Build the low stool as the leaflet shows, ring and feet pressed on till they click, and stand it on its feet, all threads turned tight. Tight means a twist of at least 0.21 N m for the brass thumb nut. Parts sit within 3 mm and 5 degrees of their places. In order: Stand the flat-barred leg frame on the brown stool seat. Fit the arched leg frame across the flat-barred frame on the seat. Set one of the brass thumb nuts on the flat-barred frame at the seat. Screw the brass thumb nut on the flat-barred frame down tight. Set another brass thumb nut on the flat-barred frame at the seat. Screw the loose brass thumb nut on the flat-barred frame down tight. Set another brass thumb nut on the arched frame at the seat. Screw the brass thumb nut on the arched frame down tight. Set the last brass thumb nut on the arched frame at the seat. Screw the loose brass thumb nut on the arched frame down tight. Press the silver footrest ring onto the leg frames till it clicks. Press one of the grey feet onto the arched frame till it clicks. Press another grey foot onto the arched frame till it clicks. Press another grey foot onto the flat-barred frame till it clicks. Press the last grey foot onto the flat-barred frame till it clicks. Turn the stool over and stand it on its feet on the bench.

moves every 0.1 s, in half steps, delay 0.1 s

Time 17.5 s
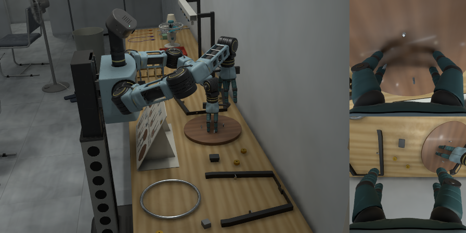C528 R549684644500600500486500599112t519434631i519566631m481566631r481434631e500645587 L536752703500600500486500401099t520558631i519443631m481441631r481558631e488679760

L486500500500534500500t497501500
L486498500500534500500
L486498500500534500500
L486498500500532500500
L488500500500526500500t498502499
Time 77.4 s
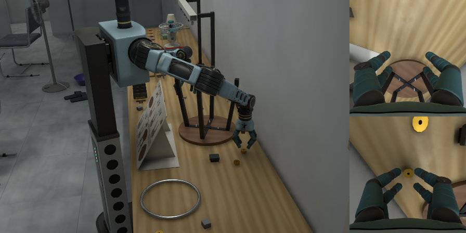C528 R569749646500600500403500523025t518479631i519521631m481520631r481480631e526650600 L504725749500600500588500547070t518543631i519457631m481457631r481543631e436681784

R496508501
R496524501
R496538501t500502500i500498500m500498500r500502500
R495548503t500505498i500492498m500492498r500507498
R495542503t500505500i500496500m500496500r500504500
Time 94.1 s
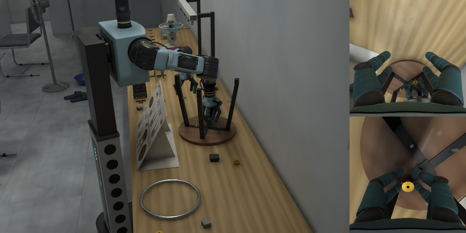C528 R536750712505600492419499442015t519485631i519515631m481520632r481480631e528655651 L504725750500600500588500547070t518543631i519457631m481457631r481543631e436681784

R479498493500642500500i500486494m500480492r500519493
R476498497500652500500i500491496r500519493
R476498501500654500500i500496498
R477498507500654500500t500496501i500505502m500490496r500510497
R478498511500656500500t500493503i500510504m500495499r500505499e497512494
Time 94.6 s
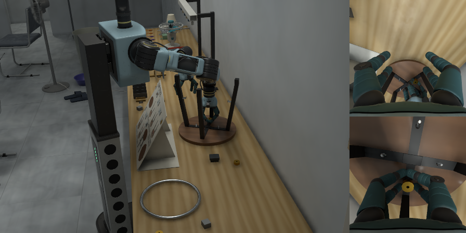C528 R532750712498600491403500523000t519491627i519504626m481518631r481482631e527657650 L504725750500600500588500547070t518543631i519457631m481457631r481543631e436681784

R482498514500658500500t500493503i500511504m500497499r500504499e497510494
R486498516500642500500t500493503i500510504m500499500r500502500e497508492
R493498507500562502500t500495501i500508502m500501500r500500499e498504498
R501500494500468502500r500500499
R508500487500394500500t500498500i500504501m500501500
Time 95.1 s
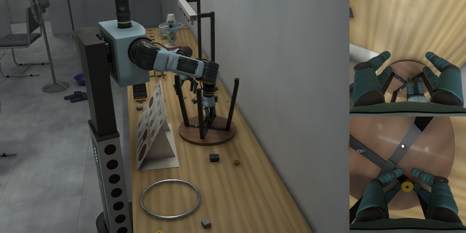C528 R529750714492600496463500593017t519482631i519516630m481519631r481479632e527659649 L504725750500600500588500547070t518543631i519457631m481457631r481543631e436681784

R512500484500358500500r500502500
R516498486500348500500
R518498488500348500500r500503500
R517498492500352500500
R519498496500360500500t500505500i500495500m500495500r500501500
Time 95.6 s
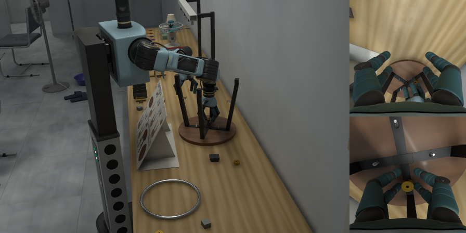C528 R532750712497600491406500533023t519481631i519520631m481520631r481479631e527657650 L504725750500600500588500547070t518543631i519457631m481457631r481543631e436681784

R516498500500372500500
R514498504500386500500t500501500i500497499m500496499r500505499
R510500503500420500500t500503498i500493497m500490496r500511497
Rt500507496i500487494m500483493r500517494
Rt500510496i500484493m500480492r500520492
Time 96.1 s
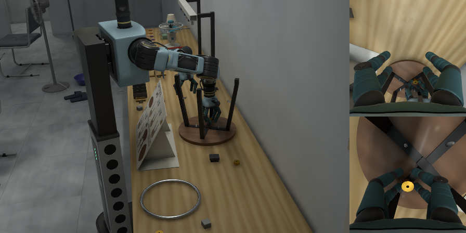C528 R535750712504600492413499451015t519484631i519515630m481519631r481481631e528655651 L504725750500600500588500547070t518543631i519457631m481457631r481543631e436681784

R500498498t500507497i500488495m500481492
Ri500494497
Rt500499500i500501500m500485494r500515494
Rt500493502i500510503m500495498r500504498
R498498498500508500500t500493503i500510504m500496499r500503499
R493498495500548498500t500496502i500506503m500493498r500507498
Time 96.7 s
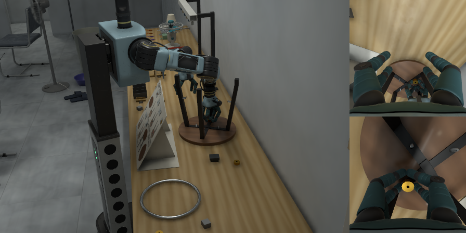C528 R536750712505600492417500444000t519489628i519506626m481519631r481482631e528655651 L504725750500600500588500547070t518543631i519457631m481457631r481543631e436681784

R487498492500596498500t500504499i500494498m500485495r500514495e498504500
R481498491500634498500t500509496i500487494m500480492r500519492e498508498
R478498495500652500500e497510495
R476498499500658500500t500504498i500494497
R477498503500658500500t500499500i500500501m500485494r500514494
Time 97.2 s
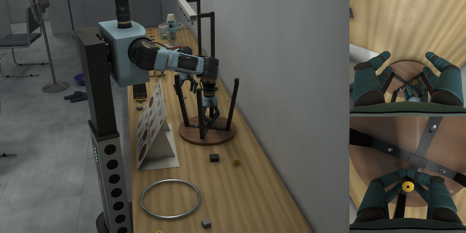C528 R533750712500600491400500502000t519491627i519504626m481519631r481482631e528656651 L504725750500600500588500547070t518543631i519457631m481457631r481543631e436681784

R479498507500652500500t500493503i500510504m500495499r500504499
R482498512500644500500t500493503i500510504m500496499r500503499
R486498512500628500500t500493502i500510503m500497499r500503499
R490498511500602500500t500495501i500508502m500499499r500501499
R496498501500526500500t500496501i500507502m500501500r500500501
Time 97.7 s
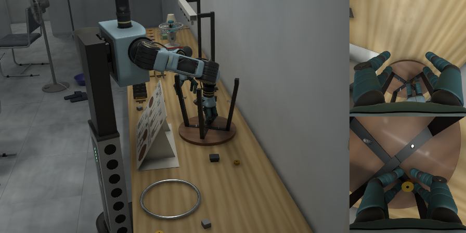C528 R530750714492600495450501586012t519484630i519512629m481519631r481480631e527659649 L504725750500600500588500547070t518543631i519457631m481457631r481543631e436681784

R503498492500446500500r500500501
R508498485502384500500
R512498484500354502500r500501499
R514500484500346500500i500501500r500501499
R518500488500346500500m500499500r500502499
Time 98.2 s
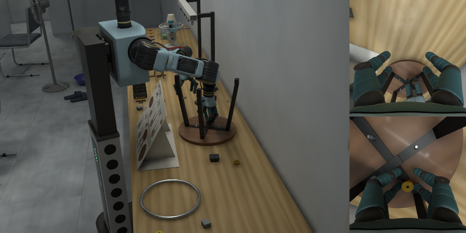C528 R530750713493600493428500569022t519481631i519519631m481521631r481479632e527659649 L504725750500600500588500547070t518543631i519457631m481457631r481543631e436681784

R521498493500346500500
R521498497500344500500t500504500i500495500m500495500r500506500e504480513
R522498503500342500500t500501500i500498500m500498500r500502500
R518498504500358500500t500504499i500493498m500492498r500508498
R506498501498438500500t500506497i500488495m500485494r500513494
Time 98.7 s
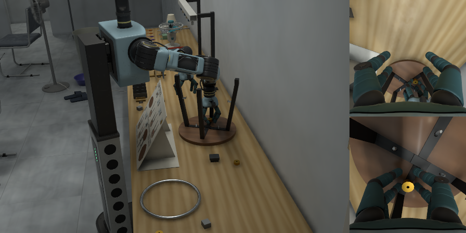C528 R535750712503600491405500470018t519483631i519517631m481521632r481480632e528655651 L504725750500600500588500547070t518543631i519457631m481457631r481543631e436681784

R494498497500532498500t500511495i500483492m500480491r500520491
R485498494500606498500m500480492r500519492
R479498493500642498500t500505498i500492496m500481492
R476498497500652500500t500499501i500500501m500485495r500514495
R478498501500654500500t500493503i500510504m500495498r500504498
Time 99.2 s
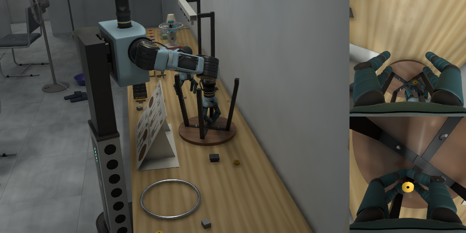C528 R534750711502600490402500482000t519491627i519504625m481519631r481482631e528656651 L504725750500600500588500547070t518543631i519457631m481457631r481543631e436681784

R477498507500656500500t500493503i500510504m500496499r500503499
R479498509500656500500t500494502i500509503
R482498514500658500500t500497501i500506502m500497499r500503499e499508494
R486498514502642500500t500497501i500506502m500499500r500501500e501508496
R493498505502562500500t500497501i500506502m500501500r500500501
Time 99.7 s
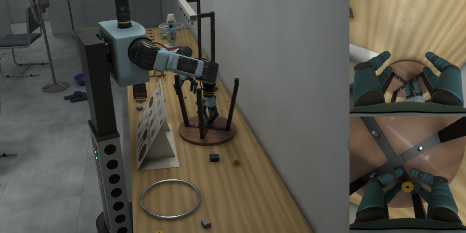C528 R530750713493600493437501577014t519484630i519514629m481519631r481480631e527659649 L504725750500600500588500547070t518543631i519457631m481457631r481543631e436681784

R501498494500468500500t500497501r500500501
R508498487500394500500r500501500
R512500484500358500500
R516498486500348500500i500501500
R518498488500348500500r500502499
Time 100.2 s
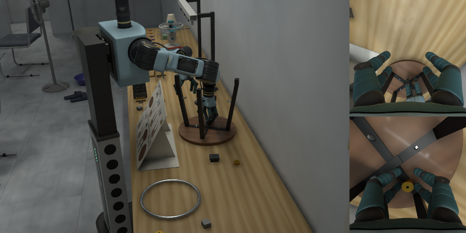C528 R530750713494600493428500569022t519480631i519519631m481520631r481479632e527658650 L504725750500600500588500547070t518543631i519457631m481457631r481543631e436681784

R519498493500352500500m500499500
R519498496500360500500t500505500i500495500m500495500r500507499
R518498500498372500500r500501500
R514500504498386500500t500502499i500496499m500496499r500504499
R510500503500420500500t500504497i500492496m500490496r500510496
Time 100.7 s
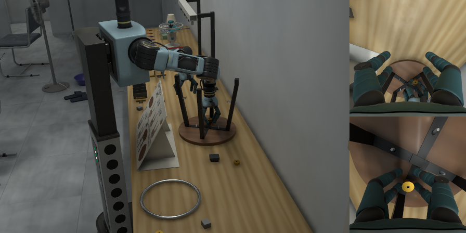C528 R535750711502600491403500477017t519484631i519517631m481520632r481480632e528656651 L504725750500600500588500547070t518543631i519457631m481457631r481543631e436681784

Rt500507496i500487494m500483493r500518493
Rt500510496i500485493m500480492r500521492
Rt500507497r500520492
Rt500503499i500495498
R498498498500500498500t500499500i500499500m500484494r500515494
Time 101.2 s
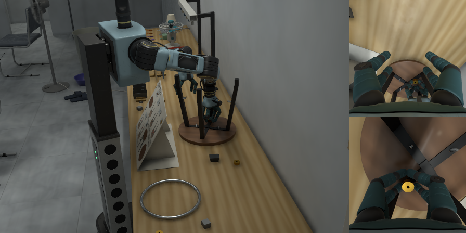C528 R536750712505600492416500445000t519491627i519504626m481519631r481482631e528655651 L504725750500600500588500547070t518543631i519457631m481457631r481543631e436681784

Rt500493503i500509504m500495499r500505499
Rt500493503i500510504m500496499r500504499
Rt500496502i500506503m500492498r500507498
R494500497500526500500t500504498i500495497m500485494r500515494
R489500494500572502500t500509496i500488494m500480492r500520492
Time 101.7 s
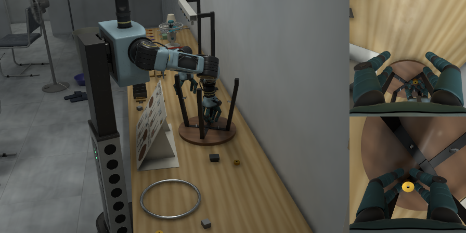C528 R536750712506600492417500445010t519485630i519512629m481520631r481481631e528655651 L504725750500600500588500547070t518543631i519457631m481457631r481543631e436681784

R481498493500616502500m500480492
R476498495500644500500i500493497e497510495
R476498499500654500500t500500501i500499500m500485494r500515494e497510492
R475498503500656500500t500493503i500509504m500495499r500505499e499510494
R477498507500654500500i500510504m500496499r500504499
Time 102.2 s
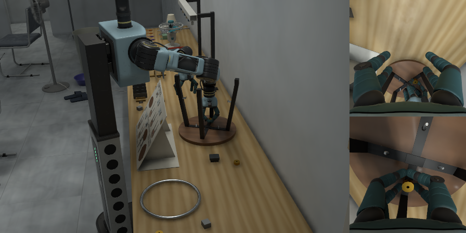C528 R533750711500600490400500502000t519491627i519504626m481519631r481482631e527657650 L504725750500600500588500547070t518543631i519457631m481457631r481543631e436681784

R480498511500650500500t500496501i500506502m500493498r500508498
R484498512500638500500t500499500i500503501m500494498r500507498
R488500513500622500500t500498501i500503501m500497499r500505499
R493498507500566500500t500495501i500507502m500501500r500501499
R499498496500484500500t500495501i500508502r500499500
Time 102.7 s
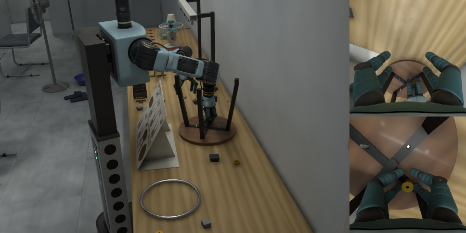C528 R529750714491600496457500590011t519485630i519512629m481519631r481480631e527659649 L504725750500600500588500547070t518543631i519457631m481457631r481543631e436681784

R506498489502410500500i500506501r500500499
R510500483502366500500
R514500484500348500500
R518498486500346500500r500502500
R519498491498344500500r500503500
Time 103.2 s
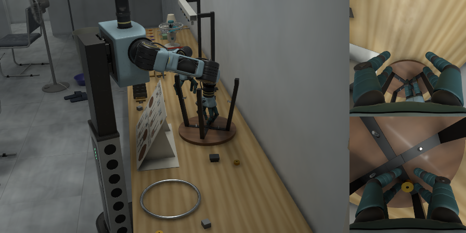C528 R531750712494600493421500561023t519481631i519520631m481520631r481478631e527658649 L504725750500600500588500547070t518543631i519457631m481457631r481543631e436681784

R521498495500344500500
R520498501500344500500t500504500i500496500m500495500r500500499
R520498505500342500500m500499500r500500499
R514498504500394500500t500504500i500496500m500500499
R502500498500486498500t500500499i500498499m500496498r500505499e499494506
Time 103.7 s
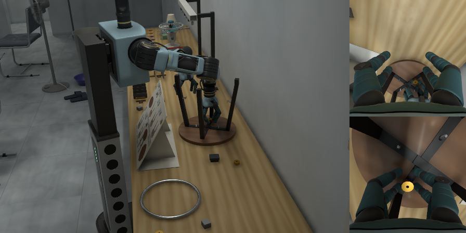C528 R535750712503600491408499460018t519483631i519518631m481519631r481479631e528656651 L504725750500600500588500547070t518543631i519457631m481457631r481543631e436681784

R489498494500574498500t500503498i500493497m500489496r500511497
R481498493500628498500t500508496i500486494m500482494r500518494
R476498495500648500500t500510496i500485493m500480492r500519493
R476498499500654500500i500489495m500481493
R477500503500654500500t500503499i500495498
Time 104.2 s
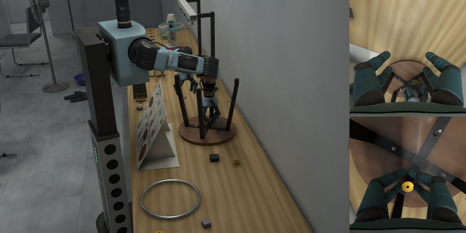C528 R534750711502600491402500481003t519489628i519508627m481518630r481481630e528656651 L504725750500600500588500547070t518543631i519457631m481457631r481543631e436681784

R479498507500656500500t500496502i500504502m500490497r500510497
R480498511500658500500i500505502m500491497r500509497
R484498516500658500500t500493503i500509504m500495499r500505499
R488500511500606500500t500492502i500512504m500500501r500501500
R496500499502514500500t500492502i500511503m500502500r500500501e502498502
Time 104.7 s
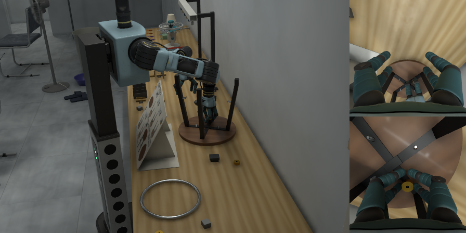C528 R530750713492600494445500584005t519488629i519509628m481518631r481480631e527659649 L504725750500600500588500547070t518543631i519457631m481457631r481543631e436681784

R504500488502426500500t500495501
R510498483500372500500i500504501m500501500r500501500
R514498484500352500500
R518498488500346500500
R519498491498350500500m500499500
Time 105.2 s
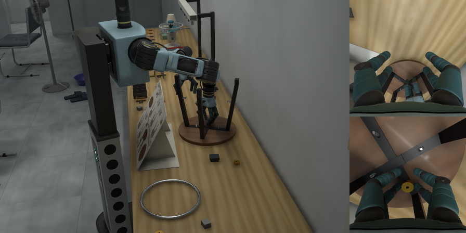C528 R531750712494600493421500561023t519480631i519519631m481521631r481479632e527658649 L504725750500600500588500547070t518543631i519457631m481457631r481543631e436681784

R519498494498356500500r500502499
R518498498498366500500t500505500i500495500m500495500
R516498502500376500500m500499500r500501500
R512500504500402500500t500502500i500498500m500498499r500501500
R506500503500440500500t500501499i500496498m500493498r500506498
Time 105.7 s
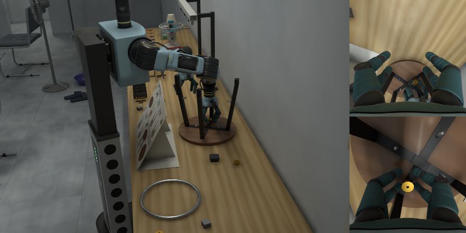C528 R535750711503600491405500469017t519484631i519517631m481520632r481479631e528656651 L504725750500600500588500547070t518543631i519457631m481457631r481543631e436681784

R502498500500472500500t500505497i500490495m500486495r500513495
R500498500t500510495i500484492m500480492r500520492
Ri500486494m500480492r500520492
Rt500505498
R498498498500508500500t500499501i500500501m500485494r500515495
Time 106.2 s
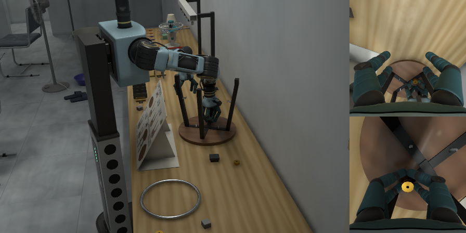C528 R536750712505600492416500445000t519491627i519504625m481518631r481481630e528655651 L504725750500600500588500547070t518543631i519457631m481457631r481543631e436681784

R493498495500548498500t500493503i500509504m500495498r500505499
R487498492500594498500t500493503i500510504m500496499r500504499
R481498493502632498500t500496501i500506502m500492497r500507498
R478498495502650500500t500504499i500495498m500485495r500515495e499510494
R478498501500656500500t500509496i500488494m500480491r500520492
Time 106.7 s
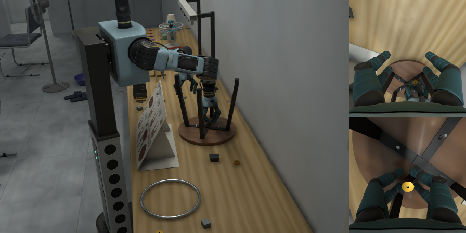C528 R535750711503600491404500472009t519485630i519511629m481519631r481481631e528656651 L504725750500600500588500547070t518543631i519457631m481457631r481543631e436681784

R479498505500656500500t500508497m500480492r500519492
R481498509500652500500t500504498i500493497
R482498512500644500500i500496499r500518493
R488498513500630500500t500499501i500501501m500486495r500514495
R492498511500602500500t500493502i500509503m500495498r500505498
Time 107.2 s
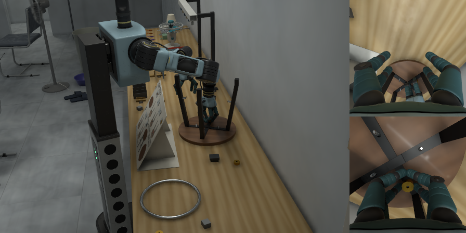C528 R530750713493600493435501576000t519491627i519504626m481518631r481482631e527659649 L504725750500600500588500547070t518543631i519457631m481457631r481543631e436681784

R498498502500526500500t500490503i500515505m500501500r500499500
R501498492500444500500t500491503i500514504m500501500r500499500
R508498485500382500500
R512498484500354500500
R514498484500348500500r500501500
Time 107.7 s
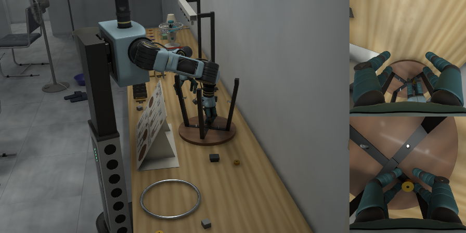C528 R530750714492600495451501587019t519482631i519517630m481520631r481480631e527659649 L504725750500600500588500547070t518543631i519457631m481457631r481543631e436681784

R518498488500346500500m500499500
R519498493500346500500
R521500497500344500500t500505500i500496501r500505500
R522500501500342500500r500501500e504482513
R520498505500358500500t500504500i500496500m500499500
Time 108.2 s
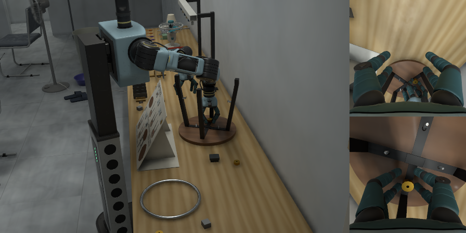C528 R534750711501600491400500491021t519481631i519519631m481521631r481480631e528656650 L504725750500600500588500547070t518543631i519457631m481457631r481543631e436681784

R506498503500438500500t500502499i500497498m500494498r500505498
R494498497500532500500t500505497i500491496m500487496r500513496
R483498494500606500500t500509495i500485493m500480492r500520492
R479498493500642500500t500509496i500486494m500479492r500520492
R476498497500652500500
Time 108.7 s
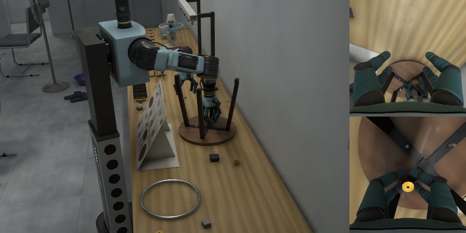C528 R535750712504600492408500462003t519489629i519509628m481519631r481482631e528655651 L504725750500600500588500547070t518543631i519457631m481457631r481543631e436681784

R476498501500654500500t500500501i500499499m500485494r500515494
R477498505500656500500t500494502i500509503m500495498r500505498
R479498509500656500500t500493503i500510504m500496499r500504499
R482498514500658500500t500493502i500510503m500497499r500503499
R486498516500642500500t500494502i500508503m500499500r500501500e497510495
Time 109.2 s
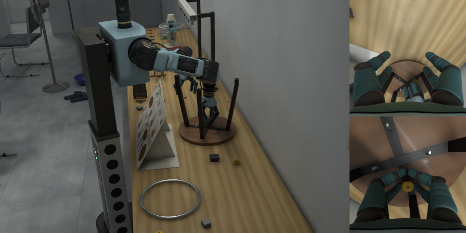C528 R531750712495600492421500562006t519488629i519510628m481519631r481481631e527658649 L504725750500600500588500547070t518543631i519457631m481457631r481543631e436681784

R493500507500562500500t500495501i500507502m500501500r500499500e498502502
R503498494500468500500t500496501e501494508
R508498485500394500500
R512498484500358500500r500501500
R516500484500348500500
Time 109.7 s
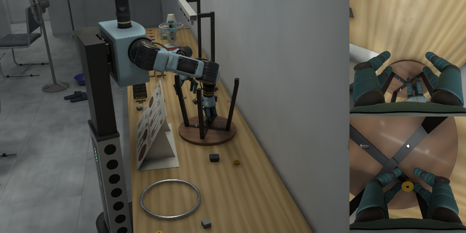C528 R530750713493600494443500582022t519481631i519519631m481520631r481479631e527659649 L504725750500600500588500547070t518543631i519457631m481457631r481543631e436681784

R518498488500348500500m500499500
R519500493498352500500
R519498496498360500500t500505500i500495500m500495500r500506500
R518498500498372500500r500503500
R514498504500388500500t500503499i500496499m500496499r500505499
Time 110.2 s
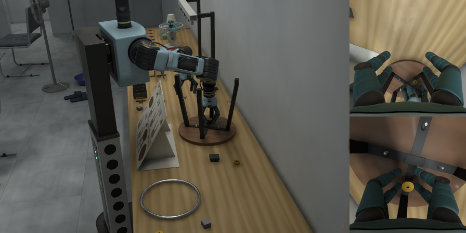C528 R534750711501600490400500494022t519481631i519519631m481521631r481479632e528656651 L504725750500600500588500547070t518543631i519457631m481457631r481543631e436681784

R510500503500420500500t500504497i500492496m500489496r500511495
Rt500508496i500486494m500483493r500518493
Rt500509496i500485493m500480492r500521491
Rr500520492
R498498498i500495498
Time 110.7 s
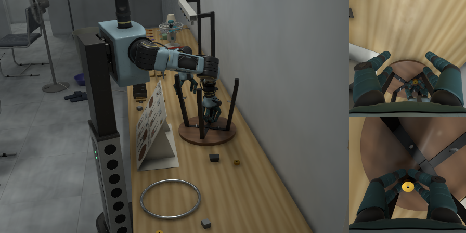C528 R536750712505600492416500446002t519490628i519508627m481520631r481481631e528655651 L504725750500600500588500547070t518543631i519457631m481457631r481543631e436681784

Rt500497501i500504502m500489496r500511496
R495498495500526500500t500493503i500510504m500496499r500504499
R489500492500572500500
R481500491502616500500t500499500i500501500m500489496r500512496e498508498
R476500495502644500500t500507497i500490495m500481493r500519492
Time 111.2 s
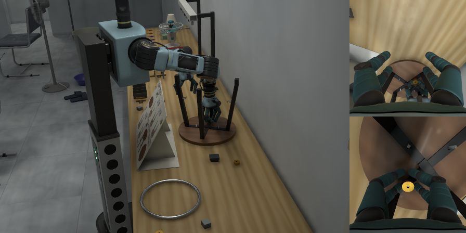C528 R535750712505600491410500455008t519486630i519511629m481520631r481481631e528655651 L504725750500600500588500547070t518543631i519457631m481457631r481543631e436681784

R476500499500654500500t500509496i500487494m500481492r500520492
R475500503500658500500i500491496r500519492
R479498507500654500500t500503499m500482493
R480498511500650500500t500497501i500504502m500491497r500510496
R484498512500636500500t500496502i500505503m500492498r500509497
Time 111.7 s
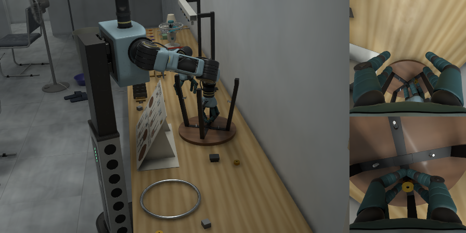C528 R531750712495600492415500553000t519492627i519504626m481518630r481482631e527658650 L504725750500600500588500547070t518543631i519457631m481457631r481543631e436681784

R488498513500620500500t500494502i500509503m500496499r500505498
R493500507500566500500t500492503i500512504m500499500r500501500
R499500496500484500500t500492502i500511503m500501500r500499500
R506500487500410500500i500508502
R510498483500366500500
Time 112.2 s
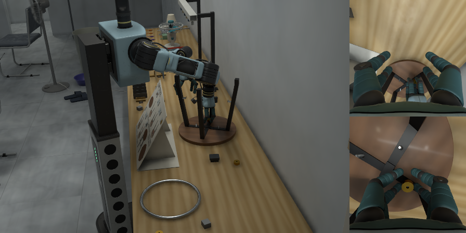C528 R529750714492600496464501593016t519483631i519516630m481519631r481480631e527660649 L504725750500600500588500547070t518543631i519457631m481457631r481543631e436681784

R514498484500350502500
R518498486500346502500m500499500
R519498491500346500500r500502500
R521498495500344500500e504480513
R520500501500344500500t500505500i500496500m500500501r500501500
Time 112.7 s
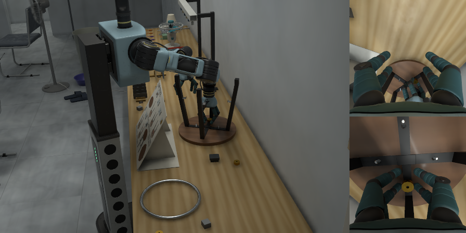C528 R532750711498600491403500523023t519480631i519519631m481520631r481479631e527658650 L504725750500600500588500547070t518543631i519457631m481457631r481543631e436681784

R522500505500342500500m500499500
R513498506500394500500t500501500i500499500r500502500
R500498500500486498500t500503499i500495499m500492498r500509498
R489498494500574498500t500506497i500489496m500485495r500516495
R481498491500628500500t500511495i500482492m500478491r500522491
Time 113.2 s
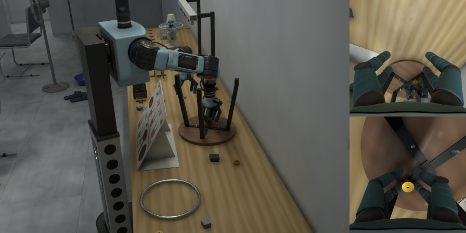C528 R536750712505600492418500443017t519484631i519516631m481521631r481480631e528655651 L504725750500600500588500547070t518543631i519457631m481457631r481543631e436681784

R477498493500648500500t500509496
R476498497500654500500i500491496
R475498503500654500500t500501500i500499500m500484494r500516494
R477498507500656500500t500494502i500508503m500494498r500506498e497512495
R480498511500658500500t500494502i500509503m500495498
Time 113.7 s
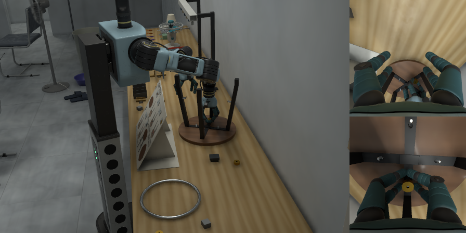C528 R532750712497600491406500533000t519492627i519504626m481518631r481482631e527658650 L504725750500600500588500547070t518543631i519457631m481457631r481543631e436681784

R484498516500658500500t500493503i500510504m500497500r500503499
R490498511500606500500t500493502i500510503m500499500r500501500
R496498499500514500500i500508502m500501500r500499500
R505498491502426500500t500496501
R510498483502372500500
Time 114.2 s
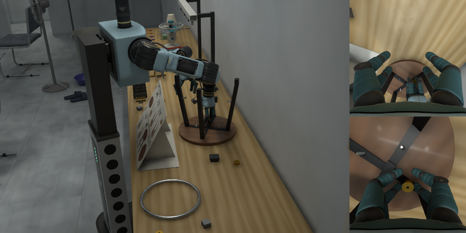C528 R529750714491600496462501592019t519482631i519517631m481520631r481480632e527660649 L504725750500600500588500547070t518543631i519457631m481457631r481543631e436681784

R514500484500350500500r500501499
R516500486500346500500
R519498491498350500500m500499500r500502499
R519498494500356500500
R518498498500366500500t500505500i500496500m500495500r500501500
